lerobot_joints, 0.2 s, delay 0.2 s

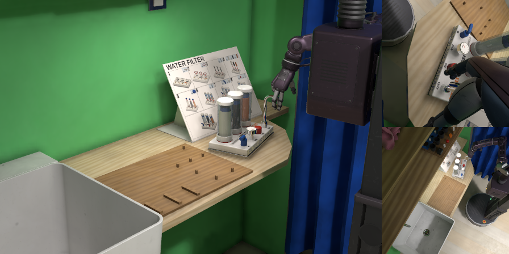R joints 89 84 -106 107 93 -59 -64, 387 -379 147, 10 -41 -91, 19 90 -39, 81, tips 13 -10 103, 20 88 105, 6 90 105, -8 32 52, -18 33 49. Torso joints 720. Base. Camera -405 1247 733, 56 -75 -36, -80 -60 0
{"j1.pos": 88.7, "j2.pos": 84.4, "j3.pos": -105.6, "j4.pos": 106.6, "j5.pos": 93.0, "j6.pos": -59.2, "j7.pos": -63.5, "grip.pos": 100, "thumb_x.pos": 12.9, "thumb_y.pos": -10.4, "thumb_z.pos": 103.2, "index_x.pos": 20.2, "index_y.pos": 87.7, "index_z.pos": 104.8, "middle_x.pos": 5.5, "middle_y.pos": 89.7, "middle_z.pos": 105.1, "ring_x.pos": -8.0, "ring_y.pos": 31.6, "ring_z.pos": 52.5, "little_x.pos": -17.9, "little_y.pos": 32.8, "little_z.pos": 49.5, "t1.pos": 720.1, "forward.pos": 0.0, "left.pos": 0.0, "turn_left.pos": 0.0}

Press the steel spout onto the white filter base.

{"j1.pos": 90.4, "j2.pos": 84.6, "j3.pos": -104.0, "j4.pos": 107.6, "j5.pos": 92.7, "j6.pos": -64.6, "j7.pos": -61.7, "grip.pos": 100, "thumb_x.pos": 13.2, "thumb_y.pos": -10.2, "thumb_z.pos": 103.6, "index_x.pos": 20.3, "index_y.pos": 89.4, "index_z.pos": 105.0, "middle_x.pos": 5.4, "middle_y.pos": 89.6, "middle_z.pos": 105.3, "ring_x.pos": -8.9, "ring_y.pos": 36.7, "ring_z.pos": 59.1, "little_x.pos": -17.6, "little_y.pos": 32.8, "little_z.pos": 49.6, "t1.pos": 719.2, "forward.pos": 0.0, "left.pos": 0.0, "turn_left.pos": 0.0}
